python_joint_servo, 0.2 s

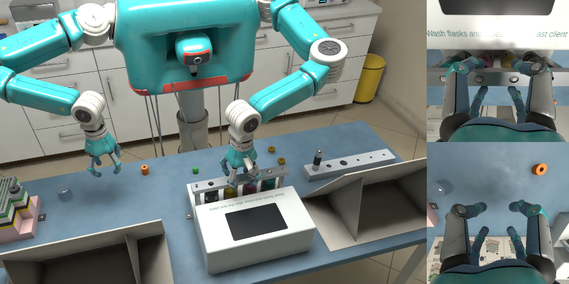R joints 45 78 -68 135 69 -75 24, 290 -316 132, -1 0 -100, 71 70 -1, 54, tips 0 -34 123, 34 0 123, 0 34 123, -34 0 123. L joints 77 26 -81 85 -99 79 30, 446 51 138, -1 0 -100, 71 -70 -1, 60, tips 0 37 123, 37 0 123, 0 -36 123, -36 0 123. Torso joints 589. Base. Camera 1069 -172 838, -74 18 -65, 25 97 -2
right.servo_j([0.793, 1.368, -1.195, 2.360, 1.204, -1.316, 0.422])
right.gripper.move(0.054)
right.move_thumb(0.000, -0.034, 0.123)
right.move_index(0.034, 0.000, 0.123)
right.move_middle(0.000, 0.034, 0.123)
right.move_ring(-0.034, 0.000, 0.123)
left.servo_j([1.342, 0.451, -1.420, 1.490, -1.724, 1.377, 0.524])
left.gripper.move(0.060)
left.move_thumb(0.000, 0.037, 0.123)
left.move_index(0.037, 0.000, 0.123)
left.move_middle(0.000, -0.036, 0.123)
left.move_ring(-0.036, 0.000, 0.123)
torso.move(0.589)
base.move(0.000, 0.000, 0.000)

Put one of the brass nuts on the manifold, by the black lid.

right.move_ring(-0.033, 0.000, 0.123)
left.servo_j([1.365, 0.468, -1.404, 1.514, -1.702, 1.401, 0.531])
left.gripper.move(0.055)
left.move_thumb(0.000, 0.033, 0.123)
left.move_index(0.033, 0.000, 0.123)
left.move_middle(0.000, -0.032, 0.123)
left.move_ring(-0.032, 0.000, 0.123)
